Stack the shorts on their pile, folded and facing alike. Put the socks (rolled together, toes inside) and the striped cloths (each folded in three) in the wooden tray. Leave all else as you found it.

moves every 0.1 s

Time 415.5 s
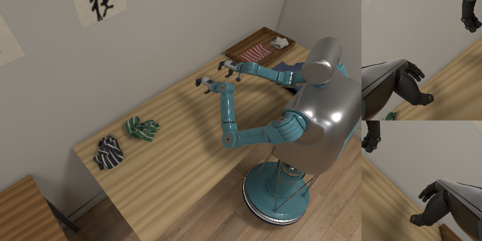C551 R560766571468589532436455562050t514514624i521579625m504579625e658762549 L524766534468589531564545437050t515486625i521421625m504420625e561766438

B504574505
B504574505
B505574505
B505573505
B505572505
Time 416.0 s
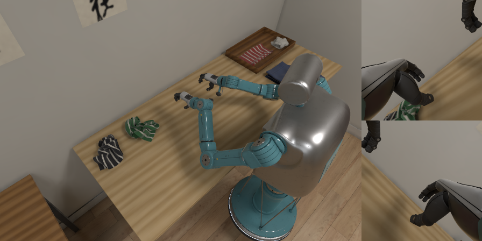C551 R527766541468589531435455561050t514514624i521579625m504579625e627762521 L492766504467589530565545439050t515486625i521421625m504420625e531766408

B505571504
L500500500 B505570504
B504568504
B504566505
B504564505
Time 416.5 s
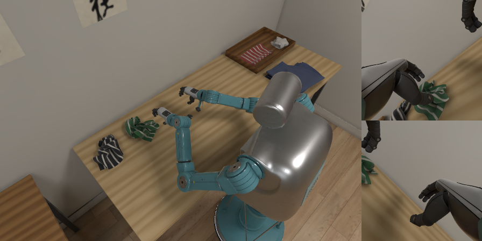C551 R498766513467589531434455560050t514514624i521579625m504579625e597762494 L463766474466589530566545440050t515486625i521421625m504420625e503766380

B504562504
B504560503
B504557503
B504554504
B503551504
